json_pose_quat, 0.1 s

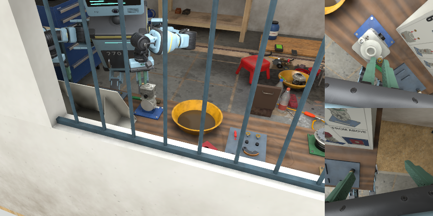R 495 -284 167, -1 -1 -100, 0 -100 1, 110. L 569 163 178, 1 0 -100, 25 -97 0, 15. Base. Camera 1686 266 846, -80 0 -60, 0 100 -1
{"right": {"position": [0.495, -0.284, 0.167], "rotation": [0.003, 1.000, 0.000, -0.007], "gripper": 0.110}, "left": {"position": [0.569, 0.163, 0.178], "rotation": [0.002, 0.992, 0.124, 0.003], "gripper": 0.015}, "base": [0.000, 0.000, 0.000]}

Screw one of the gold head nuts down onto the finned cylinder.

{"left": {"position": [0.571, 0.160, 0.178], "rotation": [0.001, 0.938, 0.348, 0.003]}}
